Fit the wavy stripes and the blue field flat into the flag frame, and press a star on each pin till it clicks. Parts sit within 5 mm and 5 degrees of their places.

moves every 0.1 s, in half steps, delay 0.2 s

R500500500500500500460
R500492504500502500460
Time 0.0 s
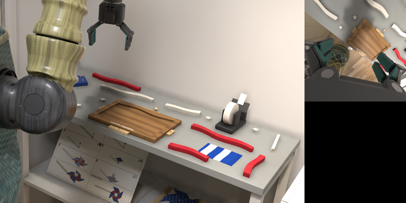C524 R480633654500600499599500488112e473505557

R500478511500506500460
R499474532500522500460
R499482560501540502476
R498506592501556502500
R499532618503570501500
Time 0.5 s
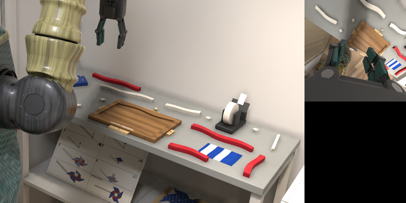C524 R480628659499600500597501477057e471505558

R500556630503580501500
R501574632503582503500
R501586632505582502500
R501590632506584500500
R500588630506584500500
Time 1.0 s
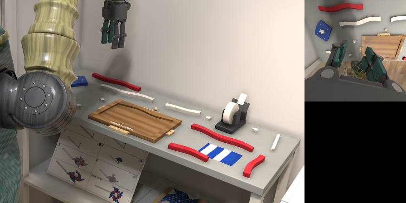C524 R479641691497600501561502421052e458522585

R499586629506580500500
R502586619506574500500
R500588609506568498500
R500584585506554498500
R499578554506536498500
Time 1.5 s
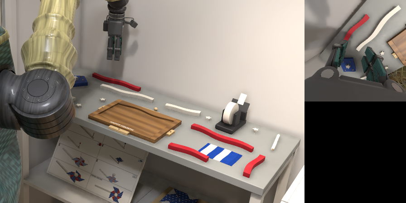C524 R479664724500600504492504400052e449556613

R502558527506518498500
R504534509504506499500
R503514501
hold
hold
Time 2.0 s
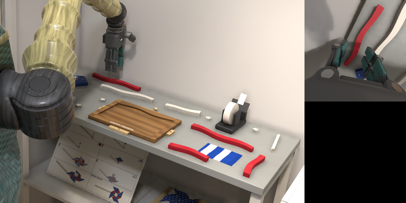C524 R479679735503600506470507405052e449578623

hold
hold
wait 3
R494516500500500500485
R489532500
R487546500
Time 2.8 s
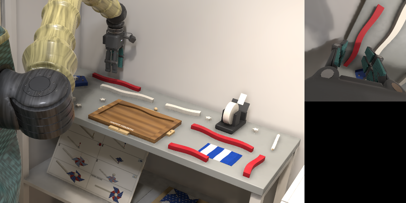C524 R479680735503600507470507405052e449578623

R490548502501500502500
R494544500
R499534498
R500520500
R499510498500500500463
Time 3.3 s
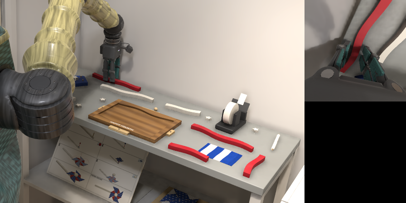C524 R477691735502600506470507405037e449584625

hold
hold
R500500500
R500498500
R499488498
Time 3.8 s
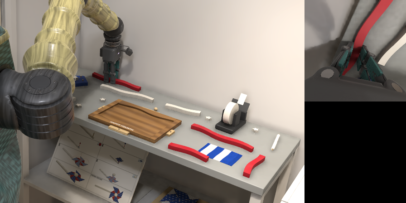C524 R477694735502600507470507405021e449585625

R500474496
R502446482
R507424461
R511430427
R516454400498502501500
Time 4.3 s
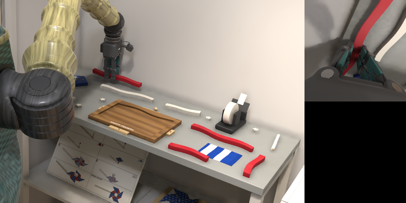C524 R477686733502600507470507405021e449580624

R520478382
R521492375498502501500
R520500371498502501500
R522500370496502501500
R522500370496502501500
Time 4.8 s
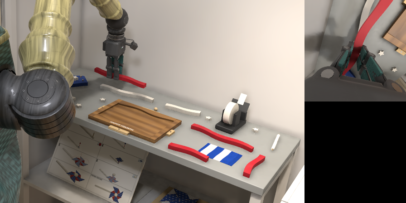C524 R482678704501600508468508405021e445553611

R522500370
R521500368498502501500
R522500370499502503500
R522500370497502503500
R522500372496502501500
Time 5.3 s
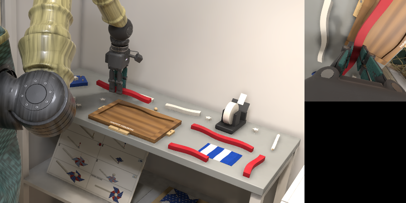C524 R488678670500600507467507406021e448533596

R519500386498502501500
R515502403498502501500
R511516434
R507528463
R503530486
